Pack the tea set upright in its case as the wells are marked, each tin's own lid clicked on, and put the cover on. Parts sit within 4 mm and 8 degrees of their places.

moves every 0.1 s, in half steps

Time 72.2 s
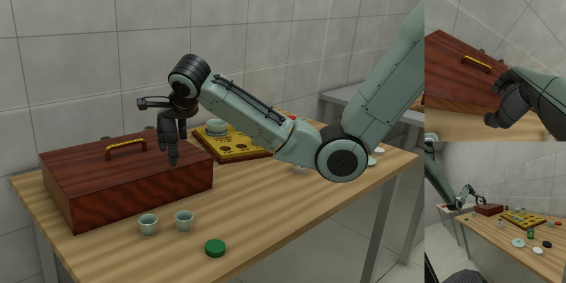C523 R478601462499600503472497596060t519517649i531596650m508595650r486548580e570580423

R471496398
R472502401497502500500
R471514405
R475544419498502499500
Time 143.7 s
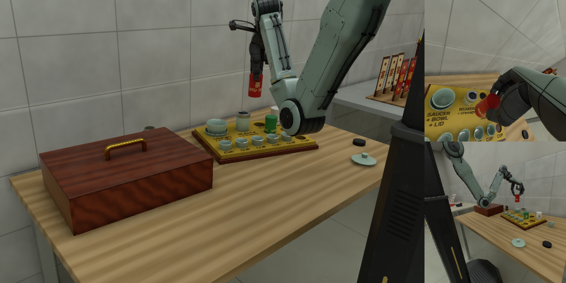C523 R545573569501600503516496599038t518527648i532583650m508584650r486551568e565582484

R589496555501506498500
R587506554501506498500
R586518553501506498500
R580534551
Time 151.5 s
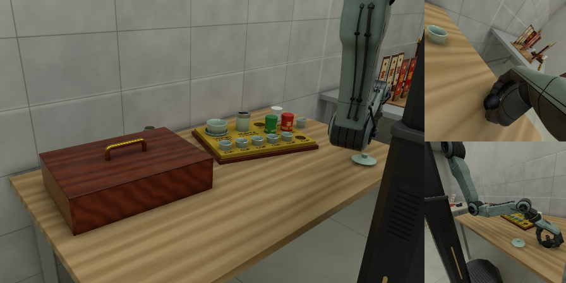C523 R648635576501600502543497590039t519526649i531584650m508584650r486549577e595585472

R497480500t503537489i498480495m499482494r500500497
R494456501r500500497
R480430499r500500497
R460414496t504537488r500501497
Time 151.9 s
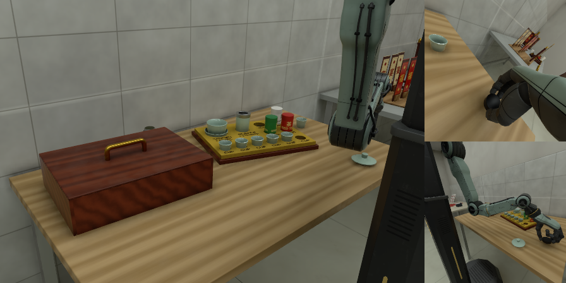C523 R646626576502600503543497590038t519526649i532583650m507583650r486548574e594586472

R437420493r500501497
R418436491499498502500
R403454490499496502500t505537488r500501497
R395468491499496502500
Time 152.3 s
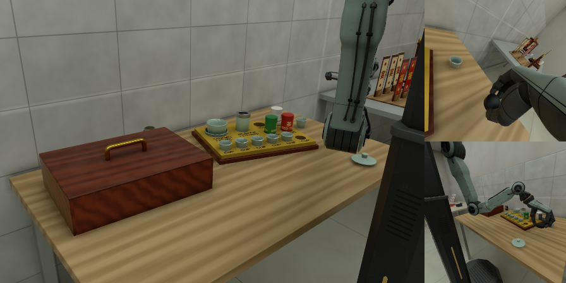C523 R629612574502600503542496591037t519527649i532583650m507583650r486550570e589587469

R391482490499496502500
R391490490499496502500i496481494r500501498
R392496488499496502500
R392498488499496502500
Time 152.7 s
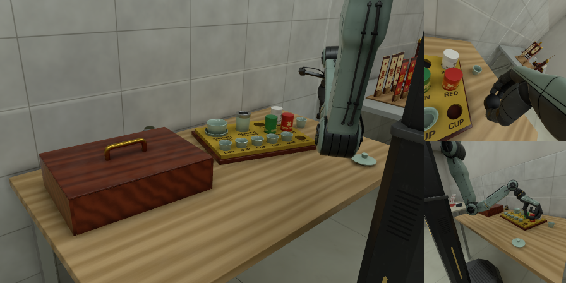C523 R605609572501600503539497592038t519527649i531583650m507583650r486551568e583588464

R391500490499496502500
R391498490499496502500
R391500490499494502500
R392500488
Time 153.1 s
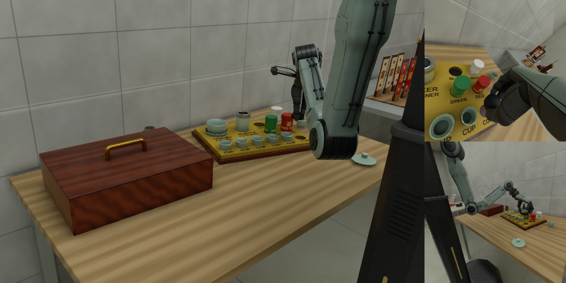C523 R581608570502600502536497593038t519527649i530583650m507583650r486551567e580588461

R392498488499496502500
R391498490499496502500
R391500490499496502500
R393500490499496502500
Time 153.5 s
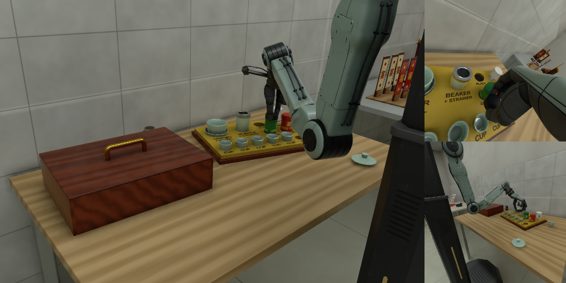C523 R557608567502600502534498594038t519527649i530583650m507583650r486551567e576588463

R392498491500494503500
R391498490
R393498490500496500500
R393498490500496500500
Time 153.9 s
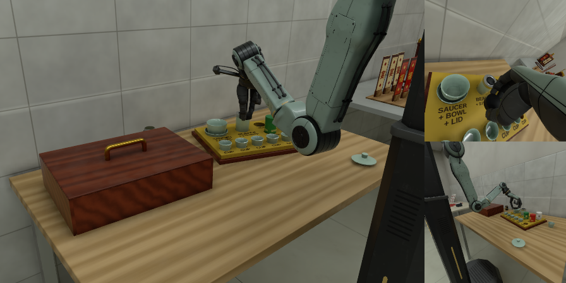C523 R533608565502600503531497595038t519527649i530583650m507583650r486551567e569587467

R391498490499496502500t503536488r500501500
R391498490499496502500
R393498490499494502500
R393498490
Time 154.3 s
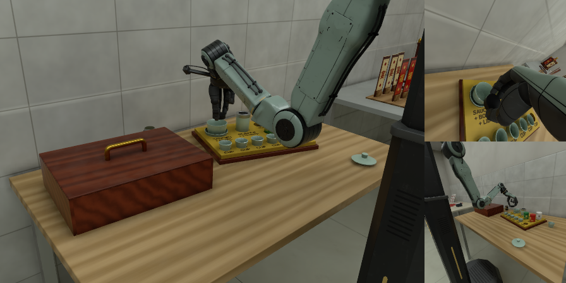C523 R509608563502600502528497596038t519527649i530583650m507583650r486552567e558584473

R393498490500496503500
R392498488500496503500
R392500488499496502500
R392500488500496500500
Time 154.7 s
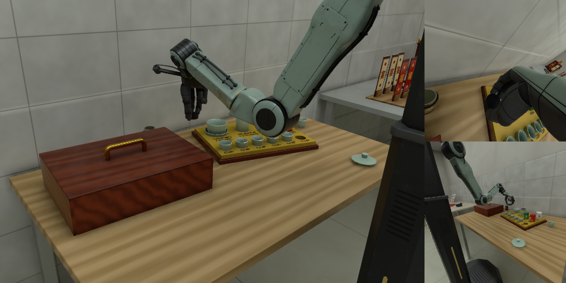C523 R485607560501600502526498597038t519527649i530583650m507583650r486552567e544578478

R393502490
R393506490500496503500
R395512491
R402520491
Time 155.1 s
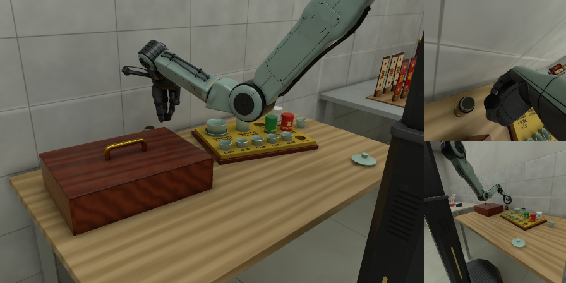C523 R461609558501600502524498597038t519527649i530583650m507583650r486552567e529569481

R431528494
R462532496
R486522499
hold
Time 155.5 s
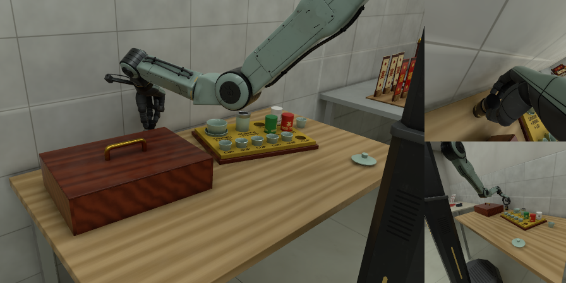C523 R450615557501600502524498597038t519527649i530583650m507583650r486552567e522563482

R502500501
hold
hold
R502506501501500498500
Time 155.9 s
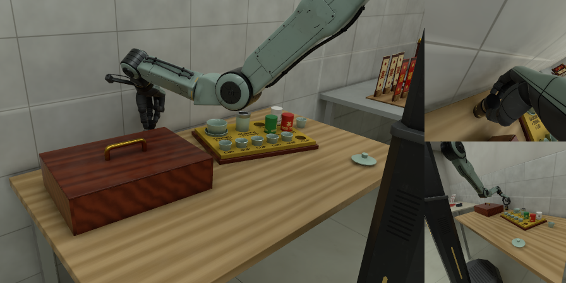C523 R450615557500600503524497597038t519527649i530583650m507583650r486552567e522563482

R502510504504500498500
R500514503
R500516500
R500518500
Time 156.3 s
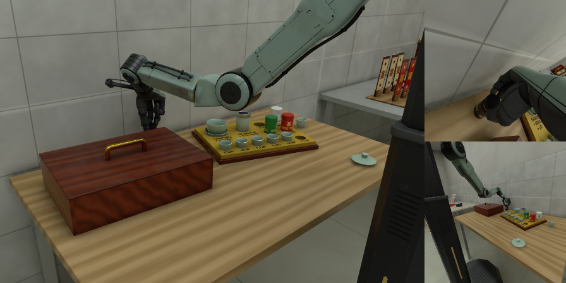C523 R451618557501600504523496597038t519527649i530583650m507583650r486552567e522564482

R500520500
R500522500
R501524498
R501530498
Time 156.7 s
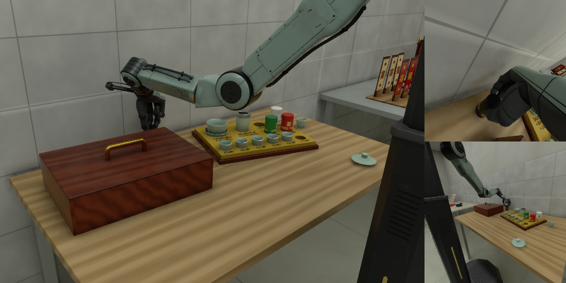C523 R450621558500600505524495597037t518527648i530583650m507583649r486552567e522563482

R501536498
R501534498
R501528498
R502512497
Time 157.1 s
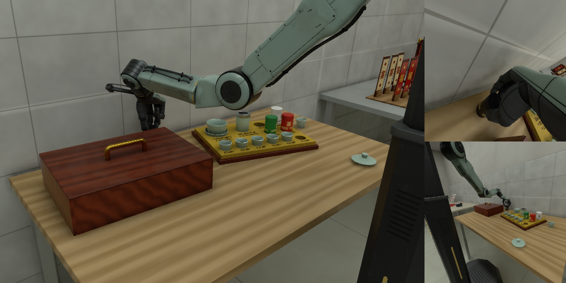C523 R450622558501600505524495597037t518526648i530582649m507583649r486552567e521563482

R501498498
R501490498
R501482498
R501480498
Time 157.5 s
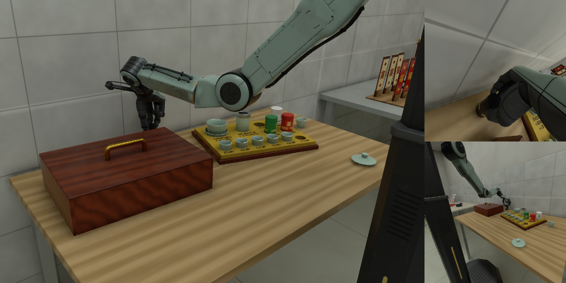C523 R450619557501600504523496597037t518526648i530582650m507583650r486552567e522564482

R501486498
R500494500
R499498502
hold
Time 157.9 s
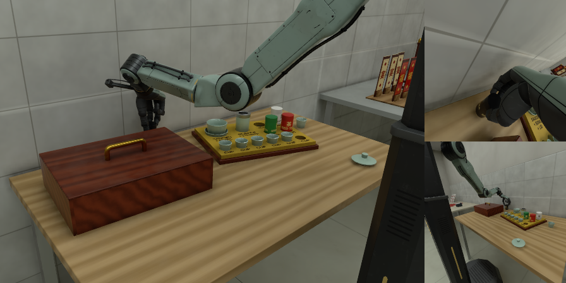C523 R450618557501600504524496597037t518526648i530582650m507583650r486552567e522564482

hold
R510482503
R523466510
R547458522
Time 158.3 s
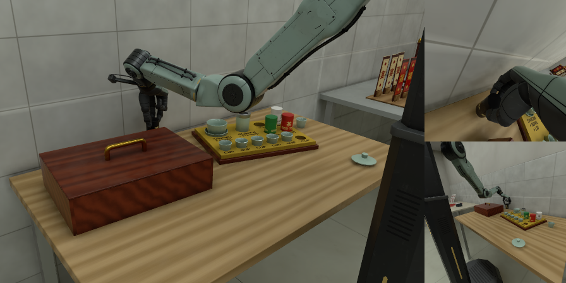C523 R454613559501600504523496597037t518526648i530582650m507583650r486552567e524565482

R569454532
R584456536
R587460538
R589466540
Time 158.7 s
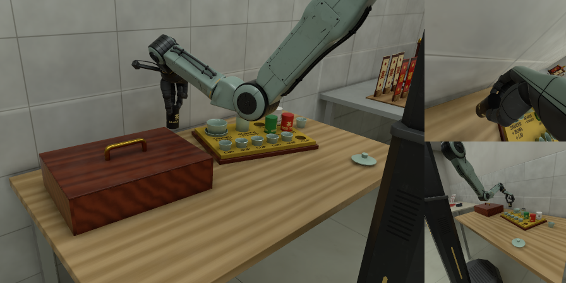C523 R472604567501600504523496597037t518526648i530582650m507583650r486552567e534571484

R589468540501500498500
R591470539
R591472539
R591472539
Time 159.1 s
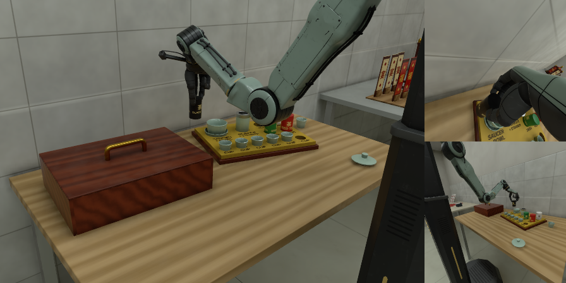C523 R493597576501600505523495597037t518526648i530582650m507583650r486552567e544575486

R590472541
R590472541
R591470539
R591472539501500498500
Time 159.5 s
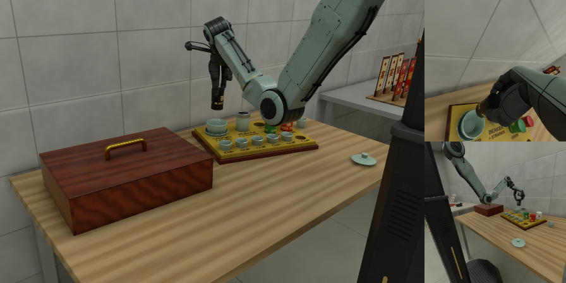C523 R513591585501600505523495597037t518526648i530582650m507583650r486552567e552576489

R593474540
R593478540
R592482542501500498500
R592496542
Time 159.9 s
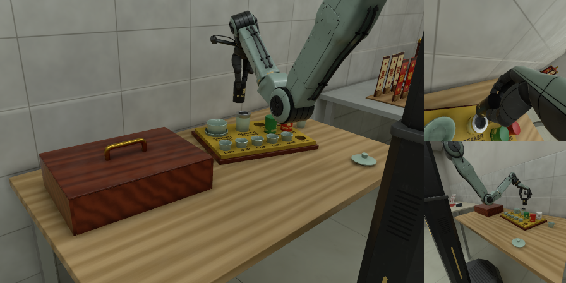C523 R534587594501600505523495597037t518526648i530582650m507583650r486552567e559576493

R591512539501502498500
R584536536
R572556531
R552578521
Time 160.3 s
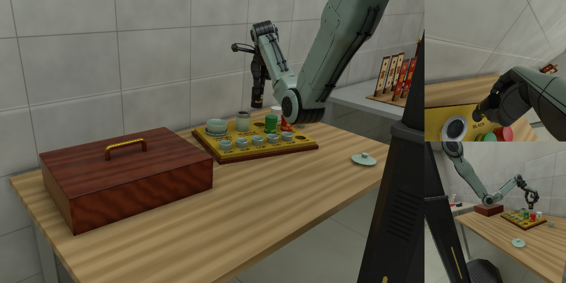C523 R551596602502600505524495597037t518526648i530582650m507583650r486552567e567578494

R531586512
R513576506
R502552501503500500500
R498528499
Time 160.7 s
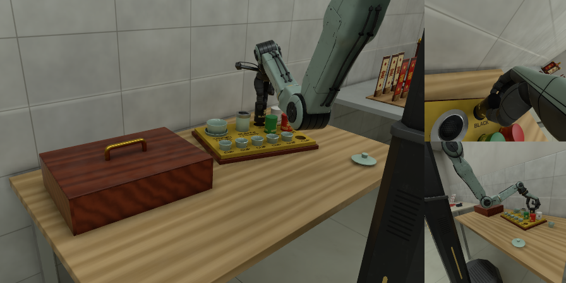C523 R554611603502600505523494597037t518526648i530582650m507583650r486552567e570580490

R498508499
hold
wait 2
R500504497
R498510496501500498500
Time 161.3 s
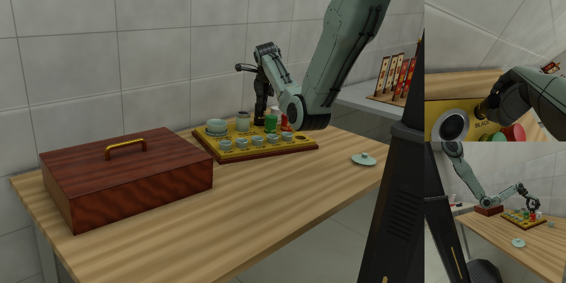C523 R554611603502600506523494597037t518526648i530582650m507583650r486552567e571580489

R500520497
R500528497
R500524500
R500514500
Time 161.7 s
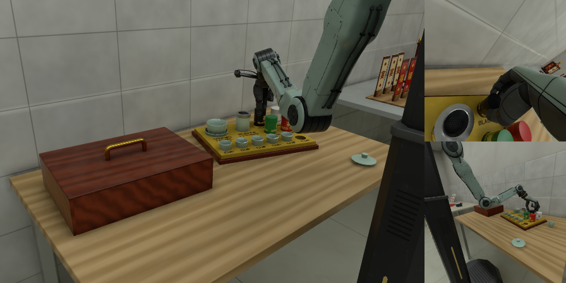C523 R554617602503600506523493597037t518526648i530582650m507583650r486552567e571581487

hold
hold
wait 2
R500502500t502519496i499491498m501491497
Rt501500500i500499500m500499500
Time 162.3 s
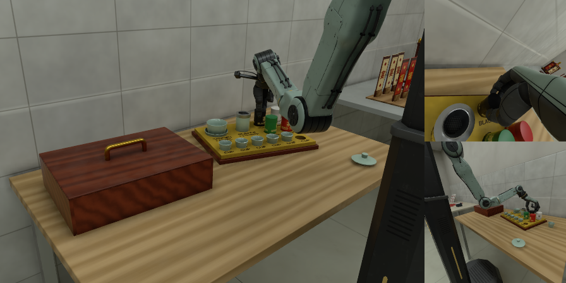C523 R554617602503600507523493597039t518525648i531583650m507583650r486552567e571581487

Rt500499500i500501500m500501500
hold
Rt500500499i500501500m500501500
Rt500499500m500501500
Rt500495500i499504500m500504500r500500501
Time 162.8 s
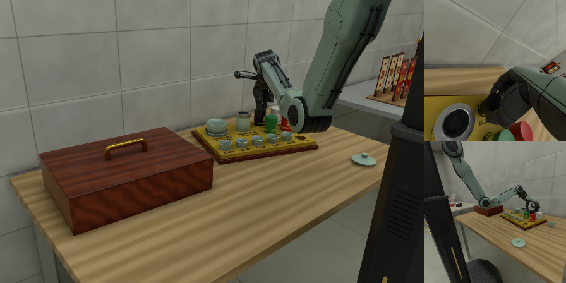C523 R554617602503600507523493597043t518523648i531585650m507586650r486552567e571581487

R500496500t500493501i499509500m500509500r500498505
R502476501t501493500i500513500m501510500r500499506
R508456503t501496500i500508500m501507500r500499506
R536454513i501503500r500499506
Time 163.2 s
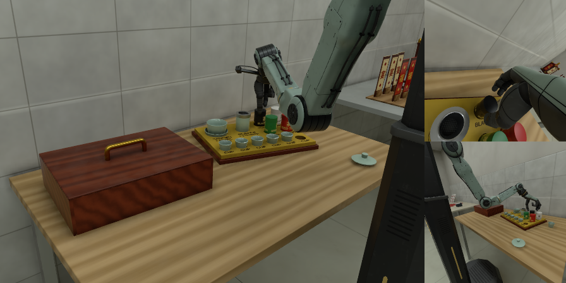C523 R555611603503600507523493597061t519516648i530597650m508596650r486550574e571581488

R568464523497500500500i500499500r500499505
R590484531496500502500r500498505
R598500534
R601510534499500502500
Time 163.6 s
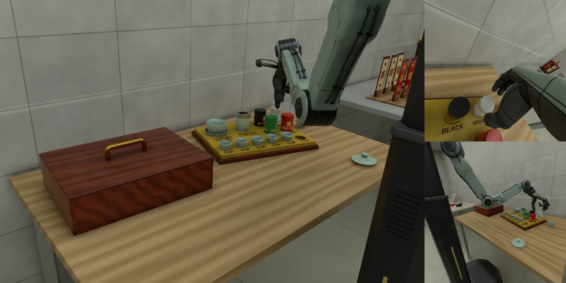C523 R575609610502600505523495597061t519516648i530596650m508596650r486548579e577579494

R600510535499500502500
R598518534497500500500
R595526532
R575548524500502500500
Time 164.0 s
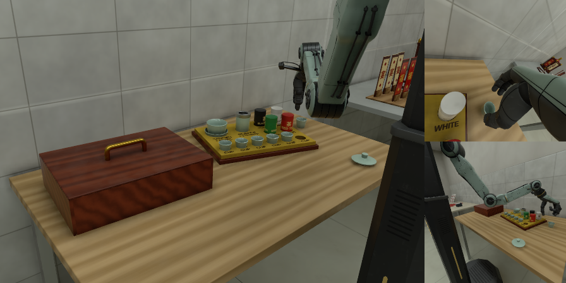C523 R597614617501600503523497597061t519516648i530596650m508596650r486548580e585575501

R550564517500502500500
R522556507500500500500
R506536502
R498518499
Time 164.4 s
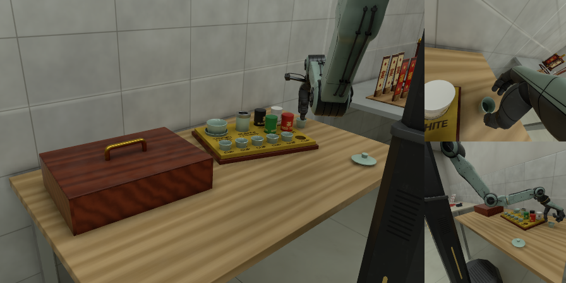C523 R601624619500600502523498597061t519516648i530596650m508596650r486548580e588574502

hold
hold
hold
R497518500t500502500i500498500m500498500
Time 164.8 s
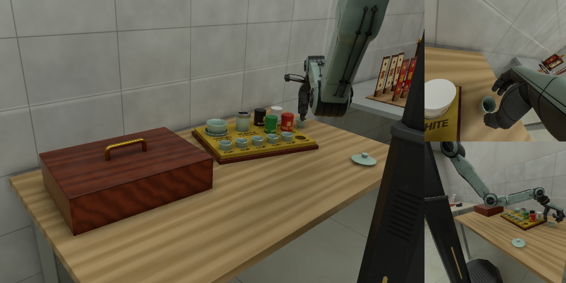C523 R601625619500600503523497597061t519516648i530596650m508596650r486548580e588574501

R497536500t500505500i500495500m500495500
R498536499t500505500
R498524499t500505500i500495500m500495500
Rt500504500i500495500m500495500
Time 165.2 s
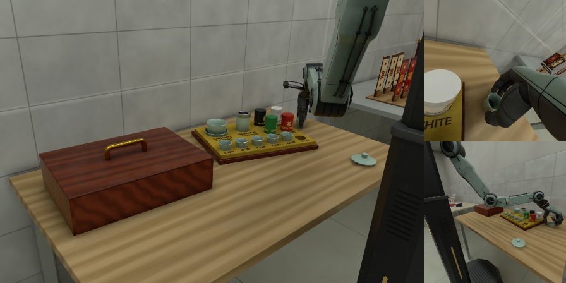C523 R601632618500600502523498597050t519521649i530590650m508590650r486548580e587574501

R500502500t500503500i500495500m500495500
Rt500503500i500495500m501495500
Rt500504500i500495500m501495500
Rt500504500i500495500m500495500
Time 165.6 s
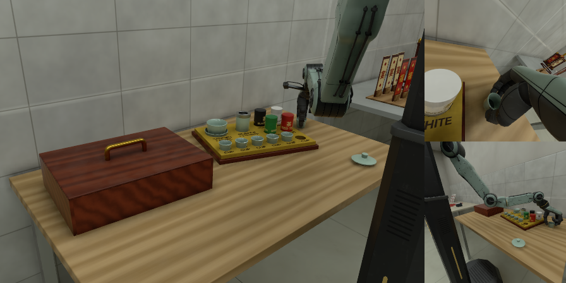C523 R601632619500600502523498597040t520525649i530584650m509584650r486548580e587574501

Rt500504500i500495500m500495500
Rt500499500i501500500m500495500
Rt500504499i500498499m500498499
Rt501510498i499496499m500497498r500500497
Rt501511498i499496499r500500496
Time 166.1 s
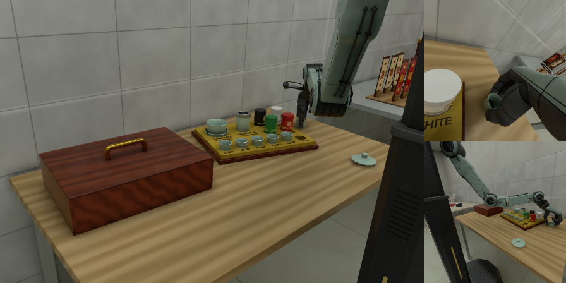C523 R601632619500600502523498597037t520526648i531582650m508582650r486548578e587574501

Rt500508499m500498499
R500496500t500508499m500497499r500500496
R500480500
R500460497t500509499i500496499r500500497
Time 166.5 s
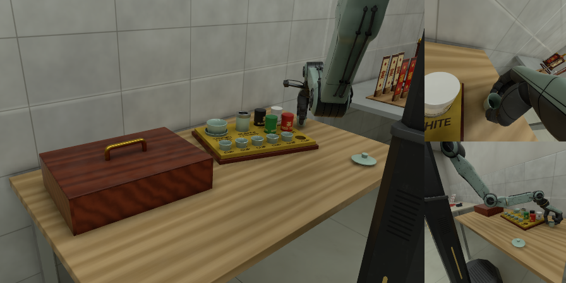C523 R601629619500600503523497597036t520527648i531582650m508582650r486548574e587574501

R497436488r500501497
R495416478m500496499r500501497
R489414459t501510498i499495499r500501497
R484426439t501511498i499494499m499495499r500501497
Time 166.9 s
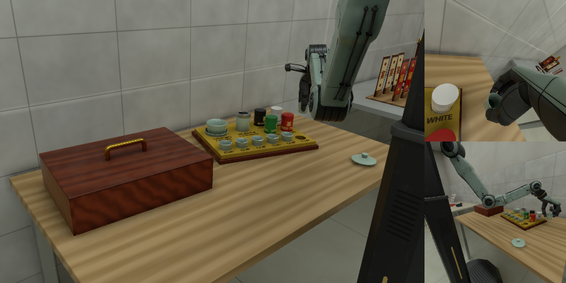C523 R599611612501600503524497597036t519527649i531582650m508582650r486549570e587576498

R480444423t501512498
R478462411m500494498r500501498
R477482403r500502499
R477498400
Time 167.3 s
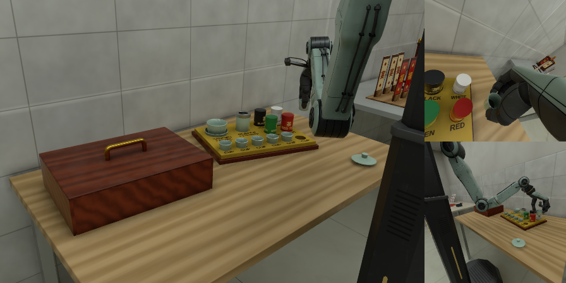C523 R595604592501600504524496597036t520527649i531582650m508582650r486551568e584583484

R477514403
R478530409
R480554425
R485572445
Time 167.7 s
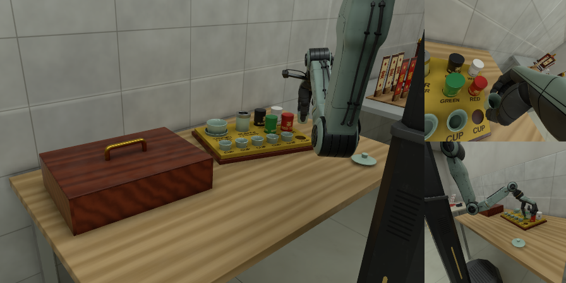C523 R590613574501600503523497597036t520527649i531582650m508582650r486552568e582588464

R492568468
R499550489
R500526497
R500508500
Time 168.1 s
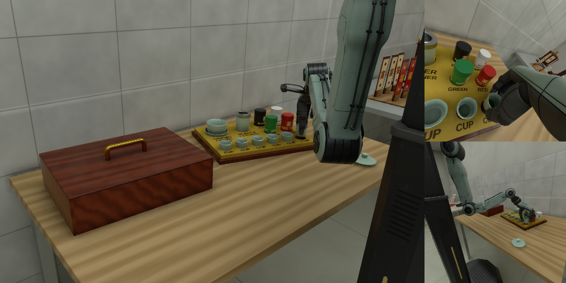C523 R589622571500600502524498597036t520527649i531582650m508582650r486552568e581589457

hold
hold
hold
R500502497499500502500
R500508497500500503500
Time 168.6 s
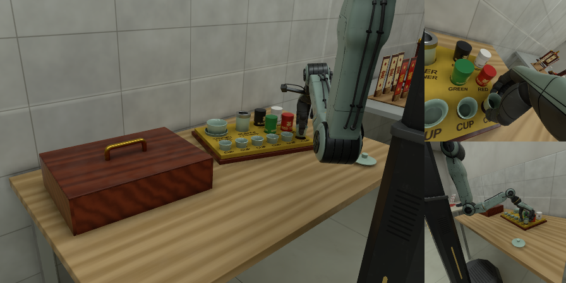C523 R589622571500600502524498597036t520527649i531582650m508582650r486552568e581589457

R500520497
R500528497
R501524498
R500514500
